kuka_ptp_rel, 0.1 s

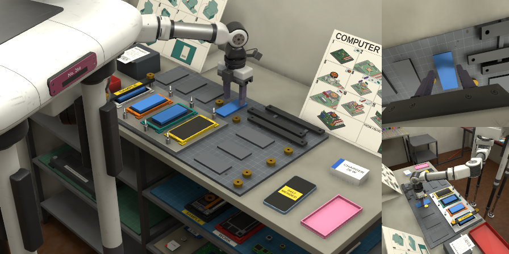R joints -26 96 102 77 82 79 -34, 832 -126 895, 0 0 -100, -28 -96 0, 53. Torso joints 672. Base. Camera -774 -891 1929, 73 42 -54, 49 -87 -2

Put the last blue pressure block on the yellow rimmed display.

PTP_REL {A1 -0.04, A2 -0.23, A3 0.17, A4 0.04, A5 0.19, A6 -0.23, A7 -0.02}
